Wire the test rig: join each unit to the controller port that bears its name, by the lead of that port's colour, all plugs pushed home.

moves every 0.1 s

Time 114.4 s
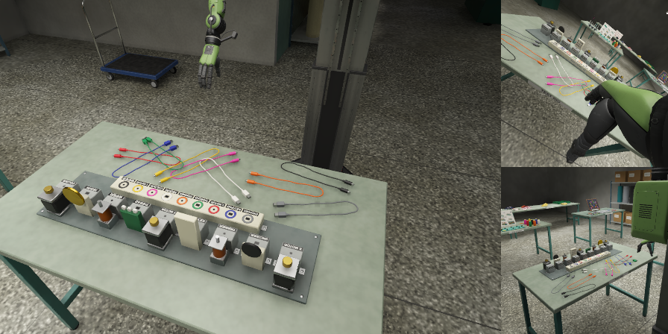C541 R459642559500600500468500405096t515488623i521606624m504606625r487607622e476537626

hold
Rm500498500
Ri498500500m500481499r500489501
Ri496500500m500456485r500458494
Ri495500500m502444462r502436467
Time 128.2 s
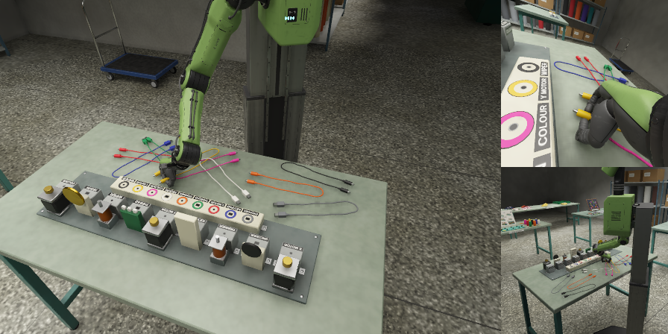C541 R418699462476596488443496582005t518532605i518562608m506543574r490540566e448622512

Ri500495500
Ri500495500
Rt499498501i500499500
Rt500501500i501498499m500500499r500500498
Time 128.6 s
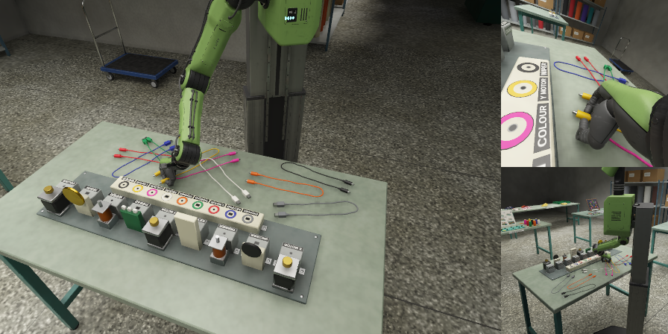C541 R418699462476596488443496582003t518533605i518559608m506543574r490540566e448622512

Rt500503499i501497498m500500497r500500497
Rt500505499i501496498
Ri501494498m500500497r500500497
Rt500504499m500500497r500500497
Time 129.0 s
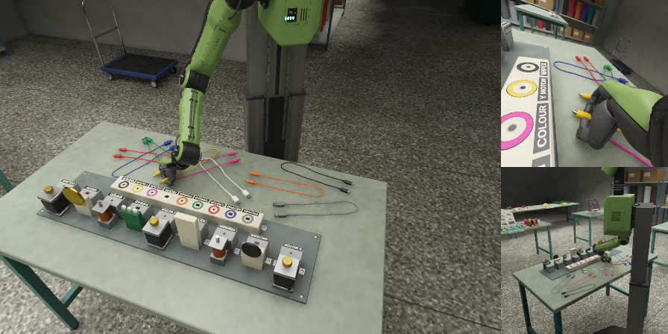C541 R418699462476596488443496582001t518534605i519558607m506543571r490540563e448622512

Rm500500497
Rm500500497r500500497
hold
R498499501t500506498i501493497m500500497r500501497
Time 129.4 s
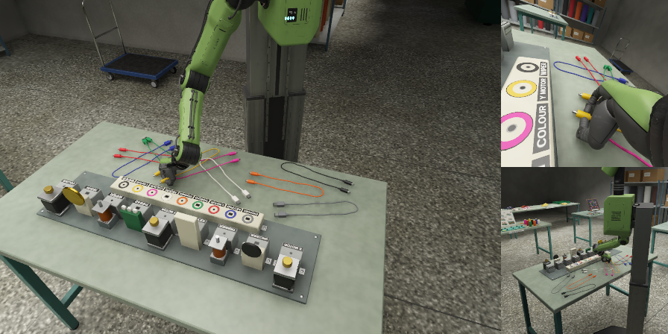C541 R418699462476596488443496582001t519535605i519558608m506543568r490540560e448622512

R499486501501499502500t501511495i502488493m500500497
R500471499500498504500t501512494i502487492m500500497r500501498
R506459493498495504500t500508496i500492495m500501497r500501498
R512452486496492503500t501509496i499491495
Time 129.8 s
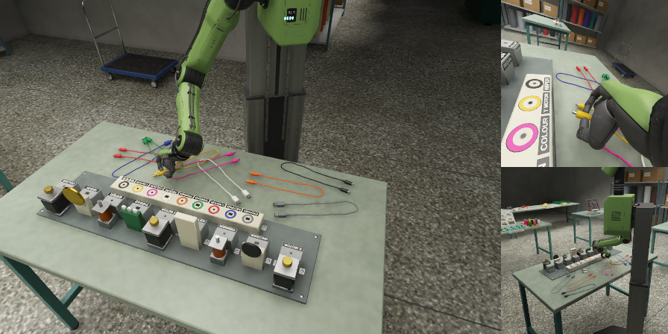C541 R419688461473595486440494580001t518535605i520557607m506544564r490541557e444619515

R516451480493488501500t501511495i500490495r500501499
R519453476491485500500t502512494i503488494m500501499r500501499
R521457473489483498500t502514492i503487492
R523462469487483497500t502515492i501486491
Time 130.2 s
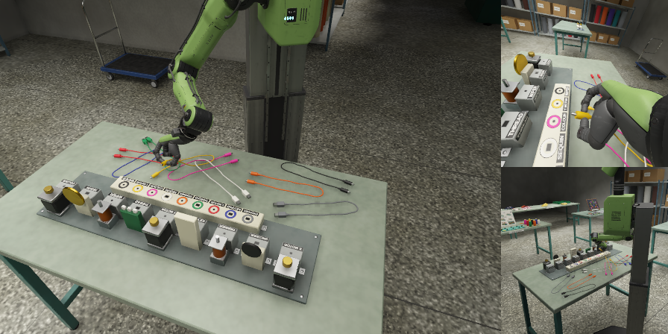C541 R428665448480592466423506563001t517535605i522557607m506545563r490543556e438615518

R526471464486482495500t503517491i497485491
R527479459485480494500
R528486456485480493500
R528490455485482493500
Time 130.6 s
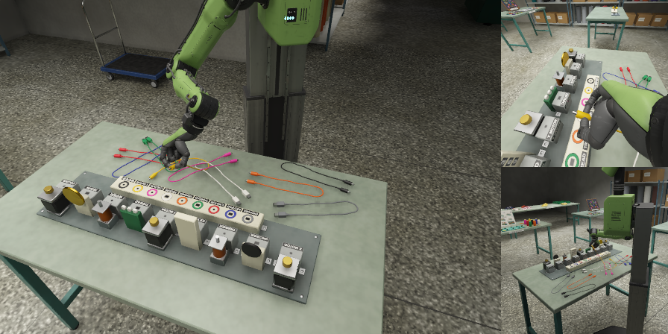C541 R440656430501583444410525535001t517535606i520557608m506545563r490543556e437614516

R524494461487485494500
R519496471491488496500
R511498484495494498500
R504500495498498499500t503515492i501487493
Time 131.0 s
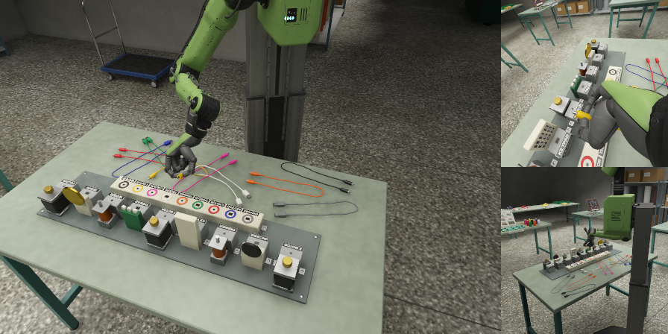C541 R448654419514576436408533519001t517535606i520557608m506545563r490543556e440616514

Rt503510495i501491496r500501500
Rt502508496i499493496
Rt503508496
B494500498
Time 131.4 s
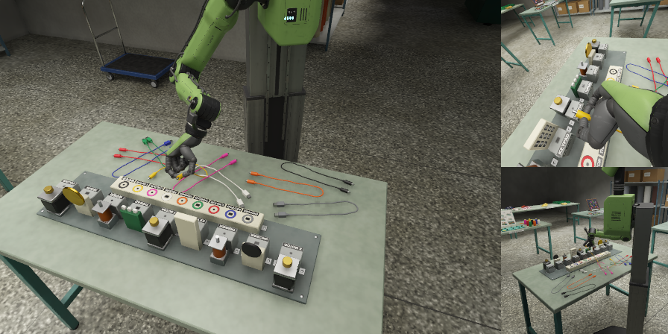C541 R447655419514575436407533519002t519535606i518558608m506545563r490544556e440616514

B484500496
B471500491
B460501485
B450501481
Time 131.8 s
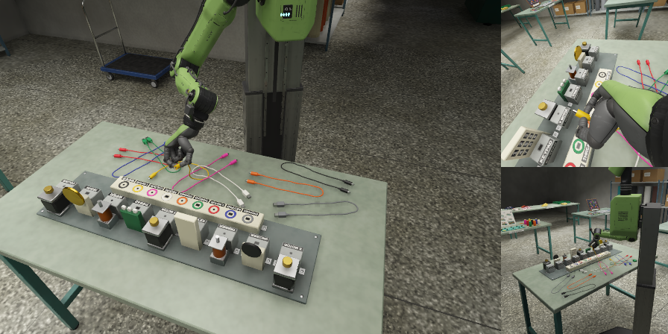C541 R442655434512576436408533521002t520535606i518558608m506545563r490544556e438616526

B443501482
B438501482
B436502481
B436502481
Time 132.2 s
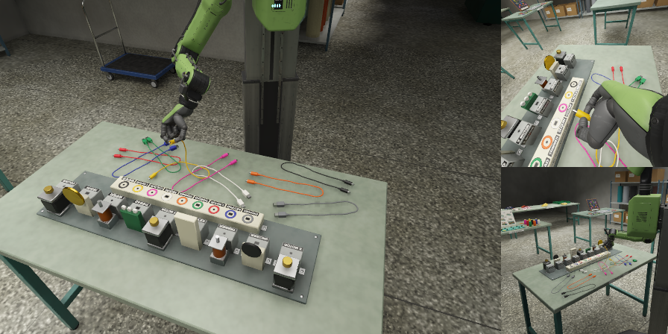C541 R432655466509576435409533526002t520535606i518558608m506545563r490544556e433616558

B439501483
B444501485
B452501486
B462501489
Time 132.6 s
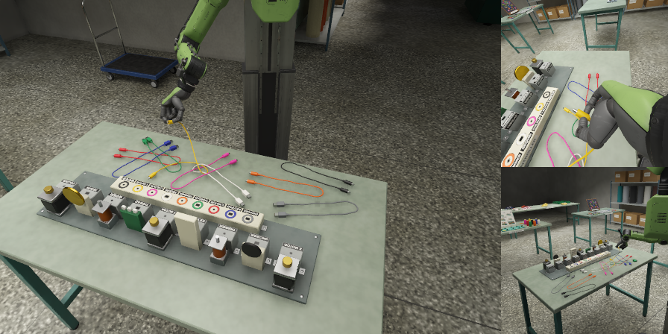C541 R426654494506575434411533530002t520535606i518558608m506545563r490544556e430616587

B474501494
B486501497
Rt499508496i501493496
hold
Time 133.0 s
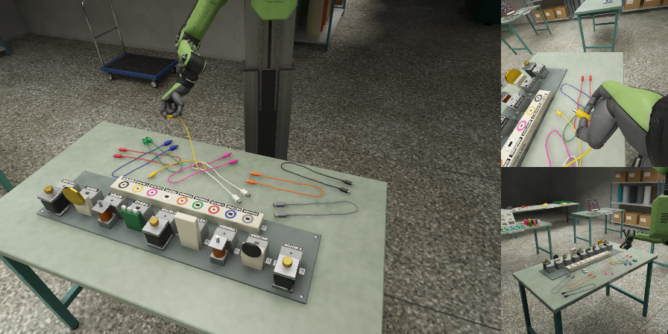C541 R425654500505575434411533531002t519535606i518558608m506545563r490544556e430616596

hold
hold
hold
hold
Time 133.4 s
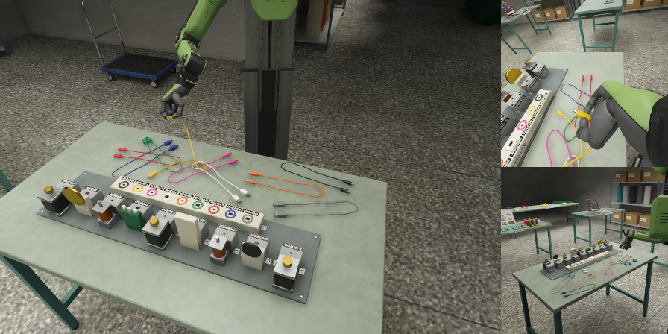C541 R425654500505575434411533531002t519535606i518558608m506545563r490544556e430616595

hold
hold
R503498484499496500500 B500500500
R505496467497491500500
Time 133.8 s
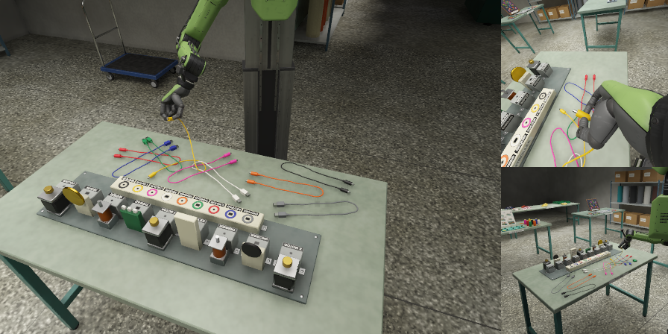C541 R425654497506575434410533529002t519535606i518558608m506545563r490544556e431617593

R508494452497487501500
R511492442498484503500t501509496i502492496
R512489438499481505500
R512485443500480507500t501510495i502490495
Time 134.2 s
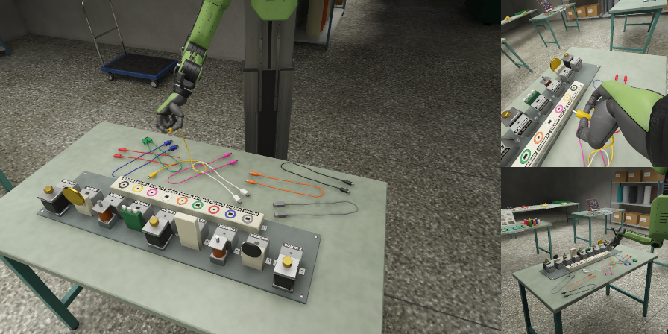C541 R431650471520574436404529503001t519535606i519558608m506545563r490544556e439621576

R510472463497479511500t501512494i502488494
R509459483492478515500t501513493i502487493
R509452498490478518500t501515492i502486492
R511450503489478519500t501511495i499489494
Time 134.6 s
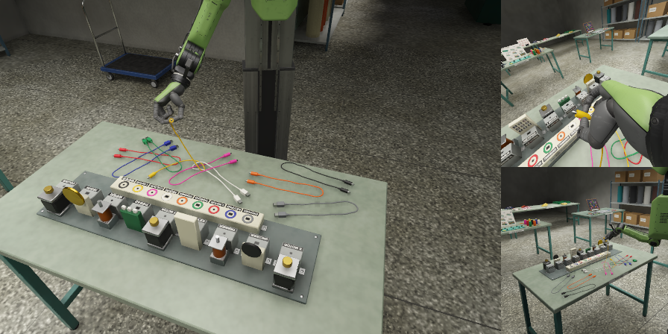C541 R435632464524573436405505470001t518535606i520558609m506545563r490544556e437620572

R512448503488479519500t502508496i498491495
R513446502488481519500t502510495i501490495
R513443503488483519500t502512494i502489494
R513440503487484518500t502513493i503487493
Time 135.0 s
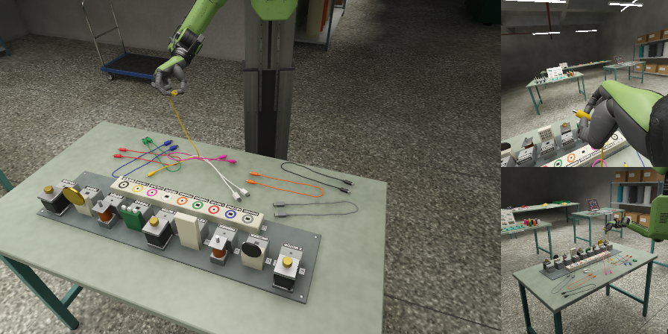C541 R440608465522567430420471447001t519535606i518558609m506545563r490544556e427613577

R512438503486487515500t502515491i503486491
R511438503486490512500t502516490i504485490
R510438502486493508500t501516491i503485490
R508438501487496504500
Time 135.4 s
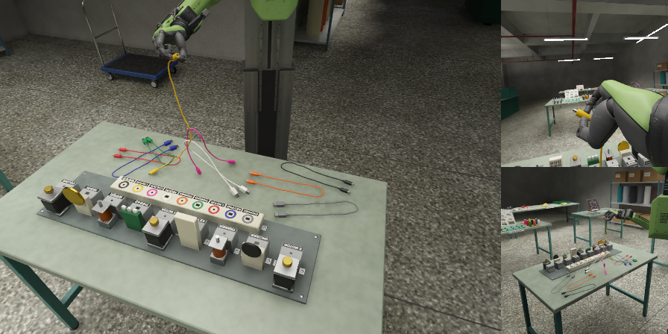C541 R445581466523555420434448445001t519536605i519557608m506545563r490544556e415602575

R506437501486499499500
R504439501486500494500
R503447502487500493500
R501460502490500494500
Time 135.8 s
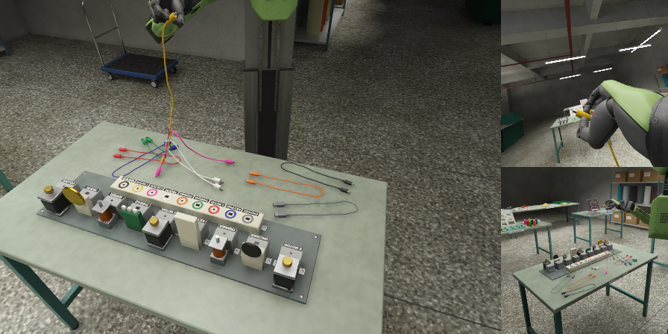C541 R447556466526537411431443456001t519536605i520558608m506545563r490544556e411593569

R501477501494501496500
hold
hold
R500499500
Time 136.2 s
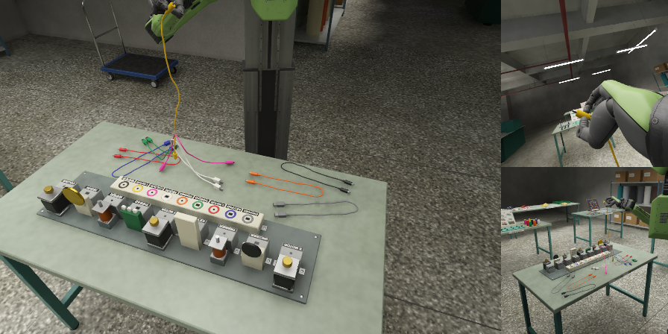C541 R447553466526534410429444458001t519536605i520558608m506545563r490544556e411593566

hold
hold
hold
hold
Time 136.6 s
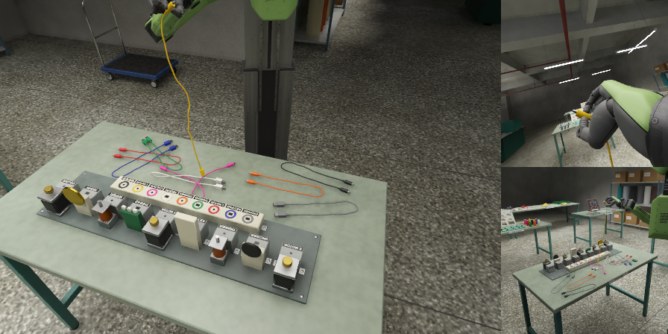C541 R447552466526534410429444458001t519536605i520558608m506545563r490544556e411592566

hold
hold
hold
hold
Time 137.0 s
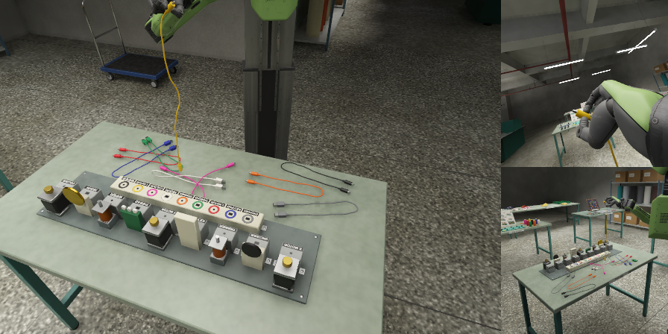C541 R447552466526534410429444458001t519536605i520558608m506545563r490544556e411592566

hold
hold
hold
hold
